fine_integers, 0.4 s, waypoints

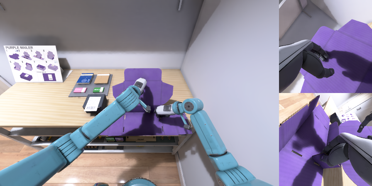R 472 -126 850, 26 1 -96, 23 97 7, 0, tips 15 40 123, 21 51 125, 5 52 124. L 560 -8 986, 50 0 -86, -81 35 -47, 38, tips 15 -21 124, 21 -74 126, 4 -73 124. Base. Head 0 46. Camera 137 0 1397, 70 0 -72, 0 -100 0
47238,-12584,85031,3541,28567,606,0,1527,4000,12291,2139,5115,12459,541,5213,12372,56030,-809,98583,-15267,22005,-4109,3790,1518,-2054,12400,2095,-7414,12568,442,-7275,12416,0,0,0,5,8017

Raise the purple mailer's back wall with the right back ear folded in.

46857,-12595,84122,3534,28845,512,0,2560,6991,10694,1892,3124,11384,465,4318,12017,56294,4066,96585,-16077,21769,-4088,4055,1506,-1918,12399,2122,-7468,12514,342,-7495,12547,4,-6,-1,7,8018
